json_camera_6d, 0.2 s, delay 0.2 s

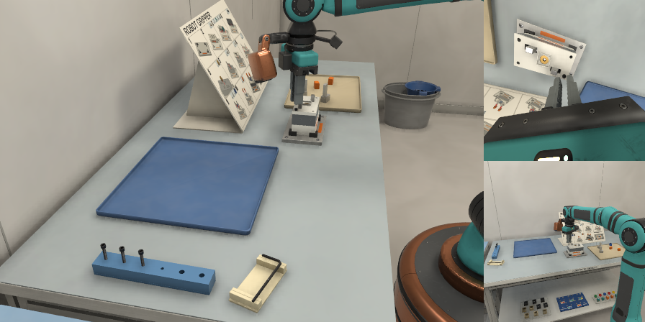R 133 -153 1074, 1 87 49, 30 46 -83, 11. Camera 495, -2 -87 -48
{"arm": {"position": [0.133, -0.153, 1.074], "rotation": [0.954, -0.156, 0.258, 0.301, 0.461, -0.835], "gripper": 0.011}}

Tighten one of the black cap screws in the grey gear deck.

{"arm": {"position": [0.133, -0.138, 1.082], "rotation": [0.859, -0.260, 0.441, 0.512, 0.412, -0.754], "gripper": 0.011}}
